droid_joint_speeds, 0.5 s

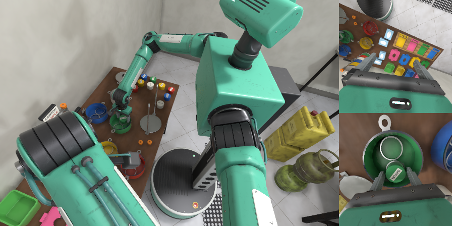R joints 67 33 -108 93 -114 61 -2, 522 -158 803, 0 1 -100, 94 -33 0, 64. L joints 152 73 -129 119 113 -101 42, 427 404 1313, 1 1 -100, 0 100 1, 110. Torso joints 775. Base. Camera 303 505 1747, -7 -62 -78, -99 -6 13

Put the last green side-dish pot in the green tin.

[0.25, 0.35, 0.02, 0.44, 0.11, 0.16, -0.07, 0.42, 0.00, 0.00, 0.00, 0.00, 0.01, 0.00, 0.00, 0.00, -0.002, 0.000, 0.000, 0.000]
